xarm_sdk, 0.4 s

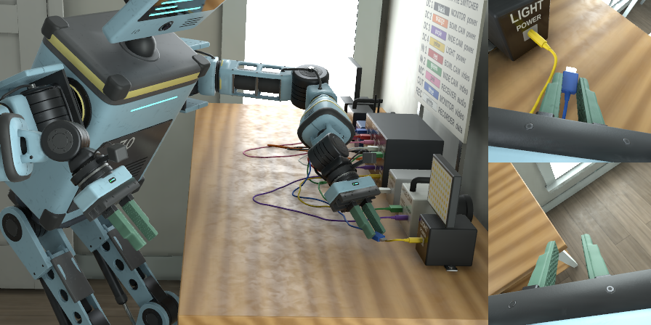R 482 -417 153, 69 13 -71, 18 -98 0, 32. L 709 70 48, 73 -33 -59, -40 -92 3, 20. Base. Camera 1195 -1283 679, -49 81 -33, 85 53 4
right.set_servo_cartesian([481.6, -417.4, 153.4, -179.8, -44.8, 10.5])
right.set_gripper_position(245)
left.set_servo_cartesian([709.5, 70.1, 48.0, 177.4, -53.5, -21.3])
left.set_gripper_position(153)
base.move(0.0, 0.0, 0.0)

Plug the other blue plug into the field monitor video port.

right.set_servo_cartesian([481.5, -417.5, 153.0, -179.8, -44.7, 10.5])
left.set_servo_cartesian([666.9, 120.1, 141.2, 177.6, -53.1, -19.6])
left.set_gripper_position(0)
base.move(-0.1, 0.3, 0.0)
